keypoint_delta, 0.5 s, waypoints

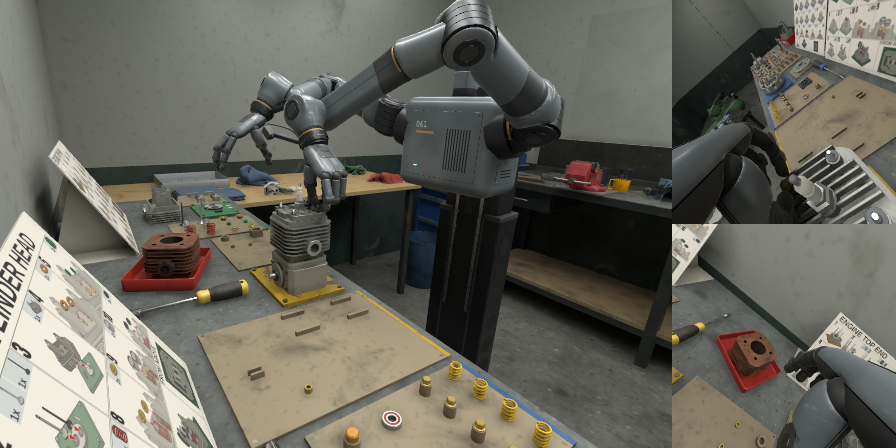R -237 147 990, 2 100 1, -83 2 -56, 96, tips 17 -21 118, 30 113 120, 6 114 121, -19 114 117. L -24 202 754, 0 100 0, -58 0 82, 7, tips 17 -30 108, 25 -62 109, 6 -43 74, -13 -40 66. Base. Camera 379, 1 29 96, 100 -4 0

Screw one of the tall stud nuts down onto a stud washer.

R499500500t500500500i500500500m500500500r500500500 L499499500503501495496501505t500495500i500506500m500499499r500500500 B500500500
